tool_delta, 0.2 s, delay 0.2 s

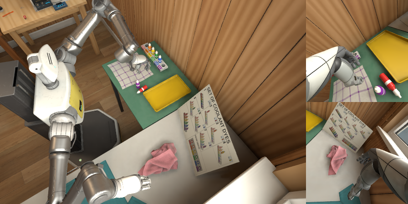R -88 921 89, 0 100 0, 98 0 22, 104, tips 9 -10 133, 25 112 135, 7 113 135, -11 113 131. L -68 1030 788, 1 100 0, -83 1 -56, 38, tips 14 -23 134, 26 -78 135, 7 -78 135, -11 -43 71. Base. Camera 1154, 0 88 47, 100 0 0

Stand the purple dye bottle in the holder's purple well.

R500500500500500500500 L520557517499500494501t500500500r500499500
